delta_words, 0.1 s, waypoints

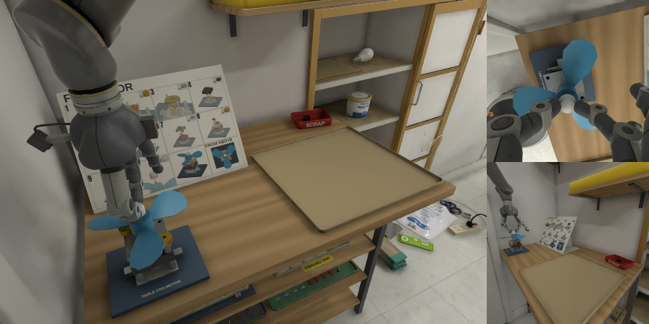R -201 319 378, -1 100 5, -16 -5 99, 17, tips 0 -22 175, 30 94 176, 0 18 177, -30 100 175. Base. Camera 488, -3 55 84, 100 5 0

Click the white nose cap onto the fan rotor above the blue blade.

R down 1 close 15t500526488i500502500m500462480r500501500 B500500500
